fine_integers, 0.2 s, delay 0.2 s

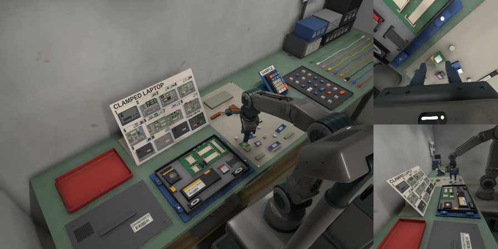R 375 -37 81, 0 0 -100, 85 -53 0, 43. Base. Camera -131 597 986, 58 -37 -73, -56 -83 -2
37532,-3749,8086,-27505,-15179,-2,4275,0,0,0

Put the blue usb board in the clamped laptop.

39545,-9028,7246,-24942,-19034,-5,4275,3,2,5
